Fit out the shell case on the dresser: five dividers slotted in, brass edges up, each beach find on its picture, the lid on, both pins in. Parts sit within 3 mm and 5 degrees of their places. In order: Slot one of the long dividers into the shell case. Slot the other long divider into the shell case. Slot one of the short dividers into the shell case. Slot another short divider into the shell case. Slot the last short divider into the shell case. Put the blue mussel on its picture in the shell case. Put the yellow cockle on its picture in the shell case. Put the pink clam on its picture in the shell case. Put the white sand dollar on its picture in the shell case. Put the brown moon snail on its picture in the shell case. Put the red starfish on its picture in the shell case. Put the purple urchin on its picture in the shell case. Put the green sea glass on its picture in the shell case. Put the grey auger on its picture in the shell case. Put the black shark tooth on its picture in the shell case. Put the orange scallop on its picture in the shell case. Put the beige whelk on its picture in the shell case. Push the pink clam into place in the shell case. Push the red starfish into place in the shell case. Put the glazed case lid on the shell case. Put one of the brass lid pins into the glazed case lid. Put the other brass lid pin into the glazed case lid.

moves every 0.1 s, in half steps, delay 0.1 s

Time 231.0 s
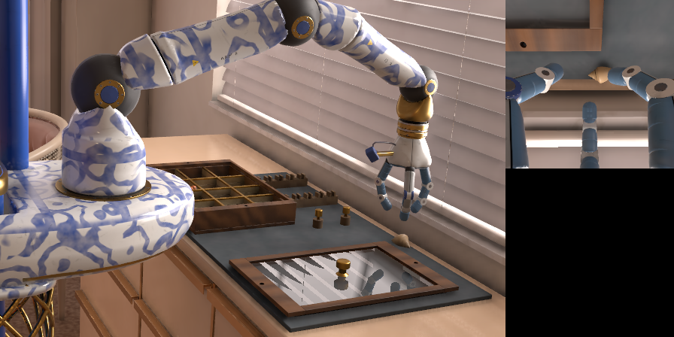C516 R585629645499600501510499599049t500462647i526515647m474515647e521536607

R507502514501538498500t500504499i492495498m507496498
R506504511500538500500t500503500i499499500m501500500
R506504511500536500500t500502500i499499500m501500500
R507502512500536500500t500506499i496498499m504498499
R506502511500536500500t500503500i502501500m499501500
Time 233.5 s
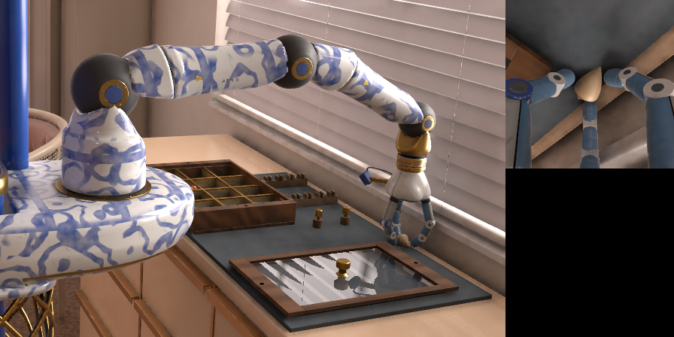C516 R589649653499600501578500562038t500473647i523513646m477514647e523556617

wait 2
R500504500
Rt500503500i498499501m502498500
Rt500505500i496498500m504497500
Rm502499500
Rt500505500i495498500m500500499
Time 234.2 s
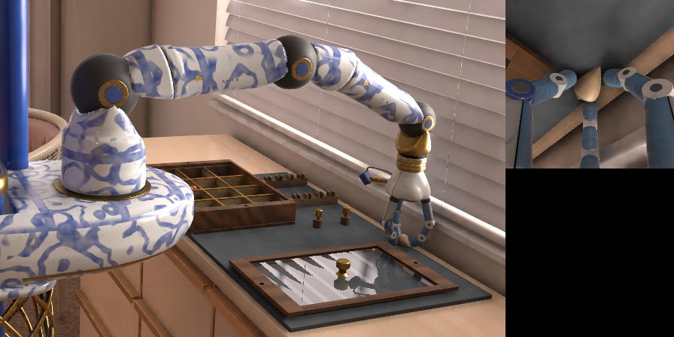C516 R589648653499600501578500562034t500476647i522512647m478513647e523557617

Rt500505500i496498500m499500499
Ri496498500
R500504500t500505500i496498500
Rt500503500i498499500
R500504500t500503498i497498498m504497498
Rt500506497i493495496m508495497
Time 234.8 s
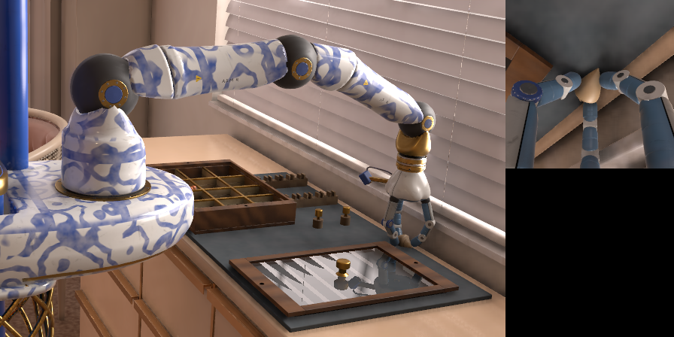C516 R589648653499600500578500562028t500480647i517510647m477514646e523557617

Rt500509496i490493495m511493496
hold
R500500500t500508497
R500488500m508494497
R500474500
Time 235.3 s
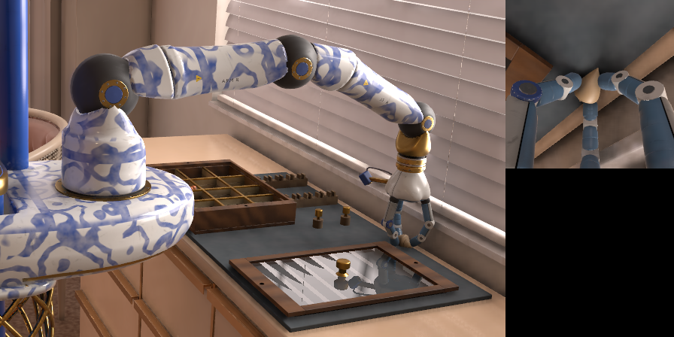C516 R589649653499600500578500562025t500481646i516509646m479513646e523556617

R500450500
R499434502
R489430508500496500500
R475436521500490500500
R447458543499480502500
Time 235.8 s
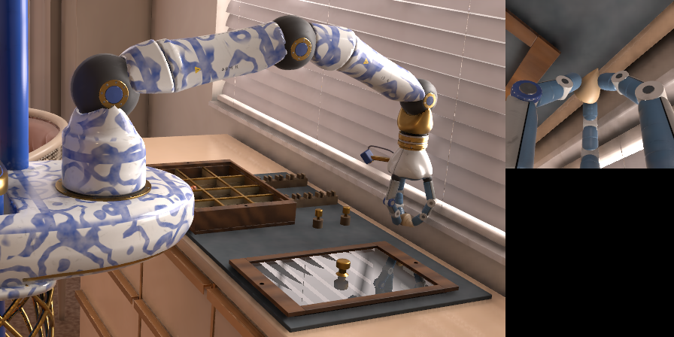C516 R588635654500600501577500563025t500481646i516509646m479513646e521546616

R421484565499472502500
R410498575500468500500
R409500577502468501500
R410500575501468503500
R407500576499466502500i493494496m508493496
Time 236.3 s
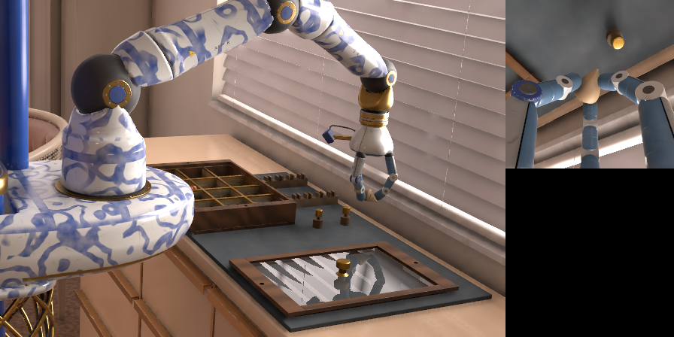C516 R568630671500600501559499581025t500481646i516509646m479513646e512532623

R406498578500466500500
R407498576500468500500
R410498575500468500500
R409500577499466502500
R407500576501466503500
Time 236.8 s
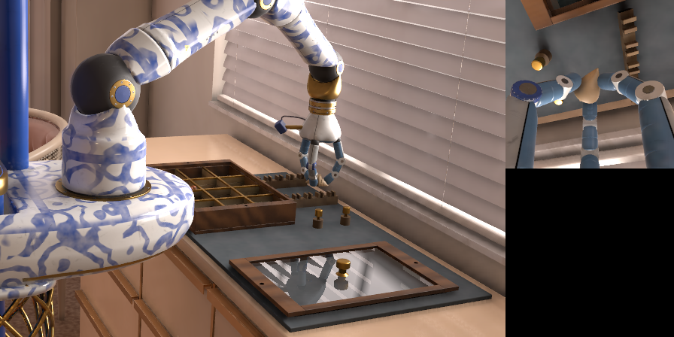C516 R542630691500600501531499595025t500481646i516509646m479512646e501528633

R409500577502468501500
R410500575500468500500
R409500577500466500500
R409498577502466501500
R408500574502468501500
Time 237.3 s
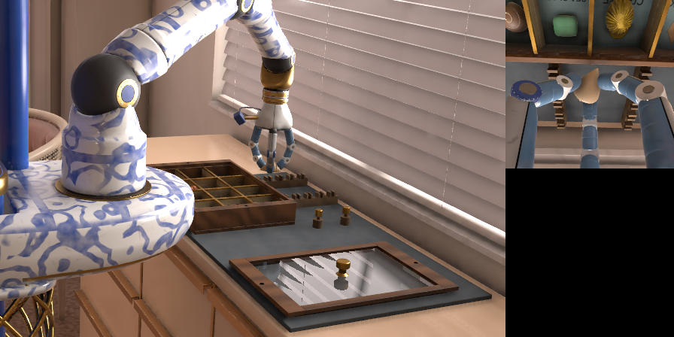C516 R517630712499600500500500600025t500481646i516509646m479512646e491531644

R412500571502470501500
R421500565501472498500
R443506546501480498500t500509496i493493496
R467510529502488501500
R487506514502494501500
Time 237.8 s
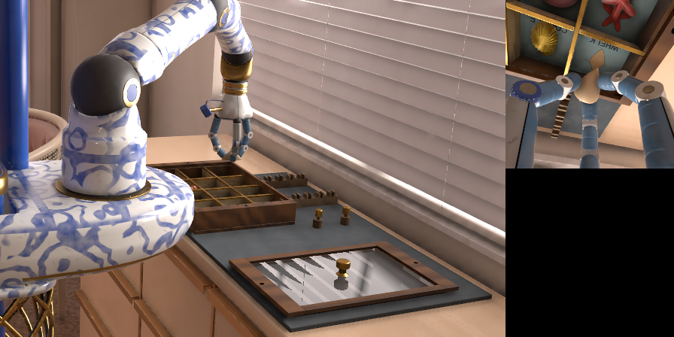C516 R495630730499600500473500596025t500481646i516509646m479512646e480540655

R496502503
hold
hold
R499510497500508500500
R495520497498514499500
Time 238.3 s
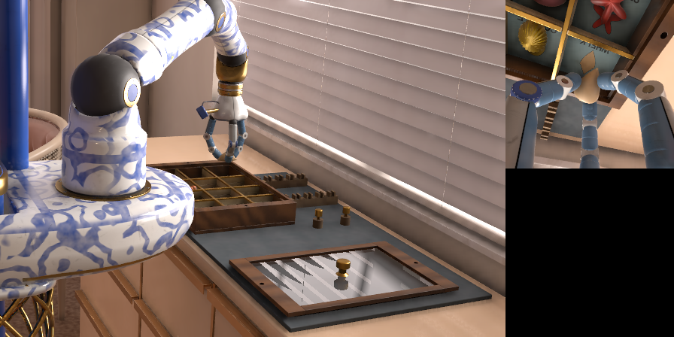C516 R493631732499600501471499596025t500481646i516508646m479512646e479541656

R495524497498514499500
R496524498500510500500
R499522497
R499518497500502500500
R500510500
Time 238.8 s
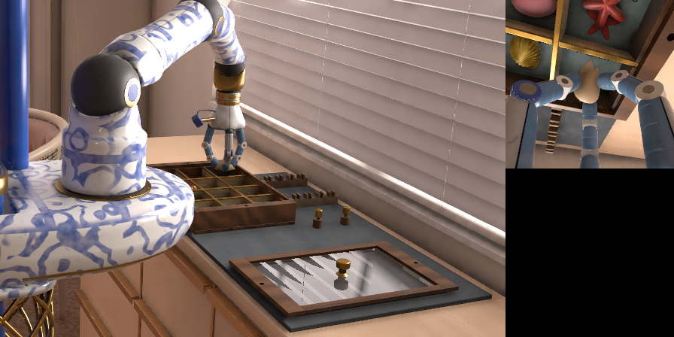C516 R492638731499600500480500598025t500481646i516508646m479512646e479544657

Rt500507497i495495497m505494497
Rt500502499i498498499m502498499
Rt500499500i501500500m499500500
Rt500499500i501501500m499501500
Rt500498500i502501500m498501500
Rt500498500i502501500m498501500
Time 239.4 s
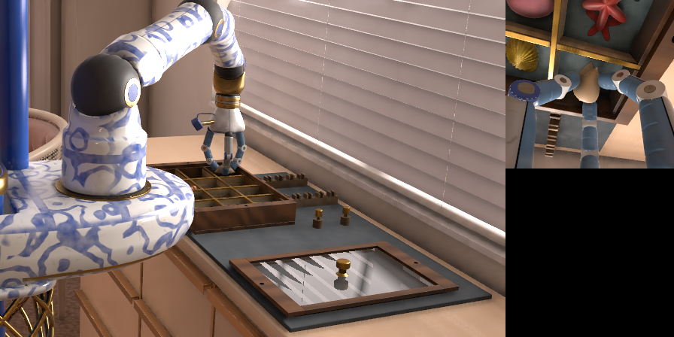C516 R492639731499600500481500598028t500479647i517509646m478513646e479545657

Rt500497500i503501500m497502500
Rm497502500
Ri502501500m496502500
hold
Rm496502501
hold
Rm496502501
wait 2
R501490498m495502502
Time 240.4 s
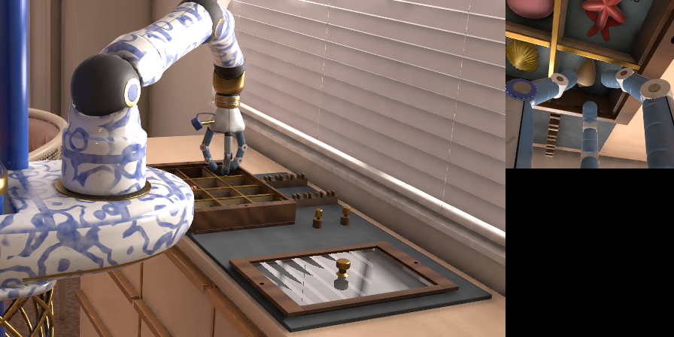C516 R492639731499600500481500598034t500476647i521511646m476514645e478545657

R501478498
R500472500t500499500i501501500m498501501
R500474500499500502500t500498500m503499500
Ri502502501m504498500
R500494500m505497500
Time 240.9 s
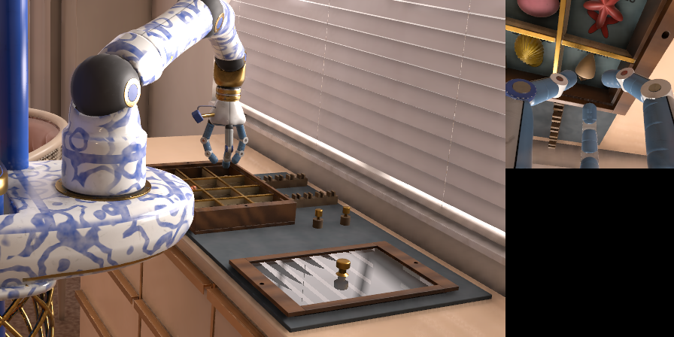C516 R492634731499600500481500598038t500475647i521511646m472516647e479542656

hold
hold
R500500500 B500501500
B500506500
B499516500
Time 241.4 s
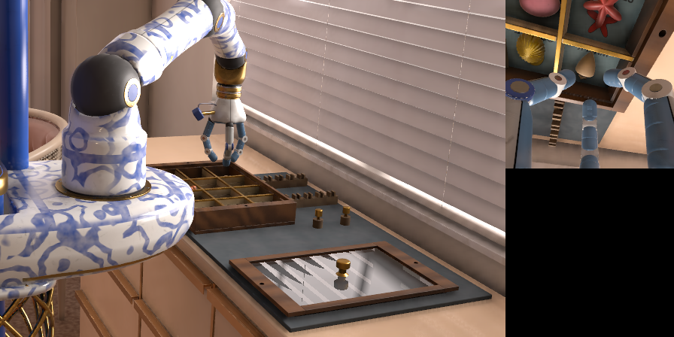C516 R492633731499600500481500598036t500474647i523513647m477513647e478542656

B499526499
B499532499
B499534500
B499531500
B499525499
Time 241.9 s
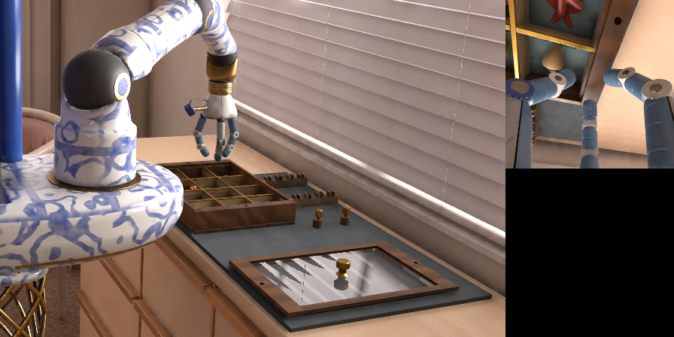C516 R486633743499600500481500598036t500474647i523513647m477513647e472542668

B499514499
hold
hold
hold
hold
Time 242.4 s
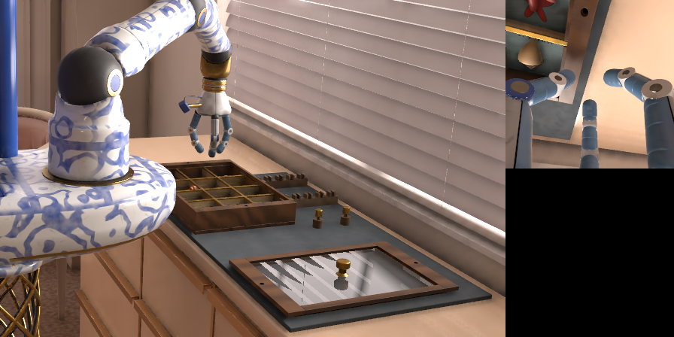C516 R483633749499600500481500598036t500474647i523513647m477513647e469542674

hold
hold
Rt500494500i505503500m495503500
Rt500488500i510506500m490506500
Rt500484500i514509500m486508500
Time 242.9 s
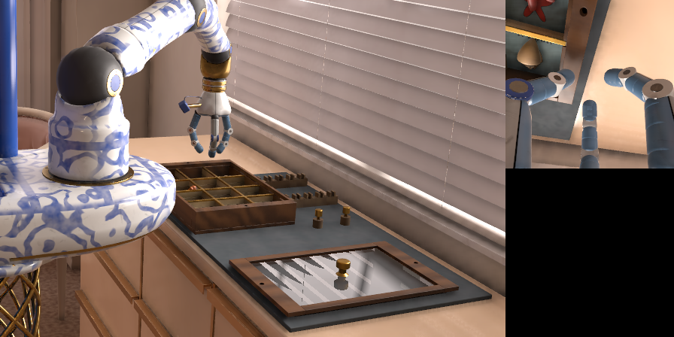C516 R483633749499600500481500598041t500471647i525514647m475514647e469542674

Rt500482500i516510500m484509500
Rt500482500i517510500m484510500
Rt500482500i517510500m483510500
Rt500482499i517510499m483510499
Rt500482499i517509499m483510499
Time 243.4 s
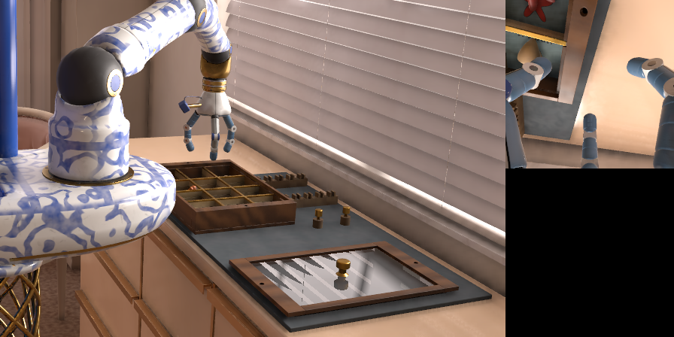C516 R483633749499600500481500598095t500444647i548528647m453528647e469542674

Rt500484500i517509499m483509499
Rt500482500i516509499m484509499
Rt500487500i511506500m489506500
R504498491497494501500
R509496476493486501500t500498500
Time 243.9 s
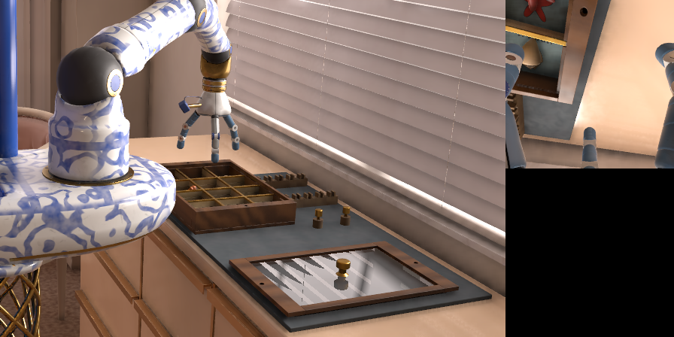C516 R483633749499600500481500598142t500418647i571541646m429541646e469542674

R517492455488474501500
R526488435483462503500t500501500
R532486418477454507500
R536486409475450510500
R538486405474446512500
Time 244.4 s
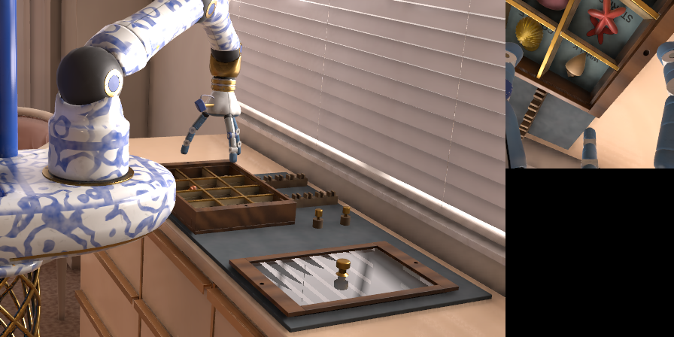C516 R489631732498599485450512586142t500418647i571541647m429541647e474537670

R536486404474446514500
R533490416475454515500
R527502433481464513500
R516524457487476509500
R505546480
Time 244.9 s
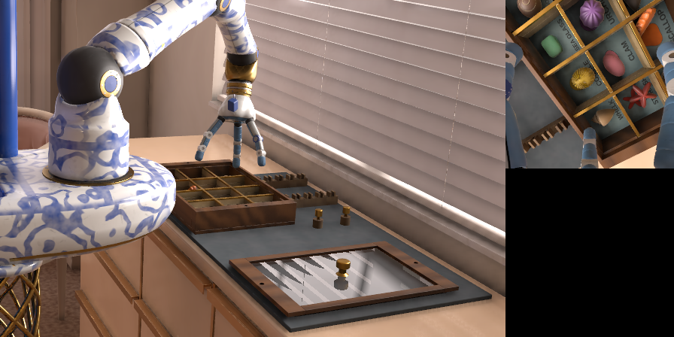C516 R498629710497594465418517554142t500418646i571541647m429541647e481532663

R500550496
R500538500
R498522504
R495508506
R493500506
